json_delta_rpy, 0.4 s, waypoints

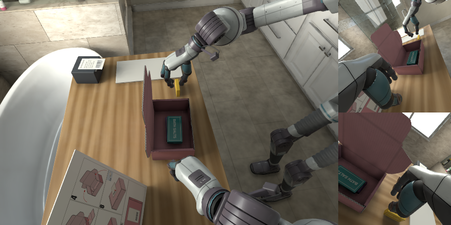R 696 -193 108, 0 1 -100, 100 -9 0, 19, tips 22 39 153, 30 79 155, 6 78 154. L 729 232 144, 7 -13 -99, -49 86 -15, 42, tips 21 -27 153, 30 -89 154, 6 -89 155. Base. Camera 798 406 723, -7 -59 -81, -99 14 -2

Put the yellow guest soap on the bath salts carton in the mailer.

{"right": {"position": {"x": -11.2, "y": -43.9, "z": -45.0}, "rotation": {"roll": 0.0, "pitch": 0.0, "yaw": -0.3}, "grip": 0.27, "thumb": {"thumb_x": 0.1, "thumb_y": -6.7, "thumb_z": 0.0}, "index": {"index_x": 0.0, "index_y": 4.5, "index_z": 0.0}, "middle": {"middle_x": 0.0, "middle_y": 6.6, "middle_z": 0.0}}, "left": {"position": {"x": 0.1, "y": 0.2, "z": 0.2}, "rotation": {"roll": 0.1, "pitch": 0.0, "yaw": 0.0}, "thumb": {"thumb_x": -0.1, "thumb_y": 0.2, "thumb_z": 0.0}, "index": {"index_x": 0.3, "index_y": 0.9, "index_z": 0.1}, "middle": {"middle_x": 0.0, "middle_y": -0.1, "middle_z": 0.0}}, "base": {"forward": -0.5, "left": -0.1, "turn_left": 0.0}}
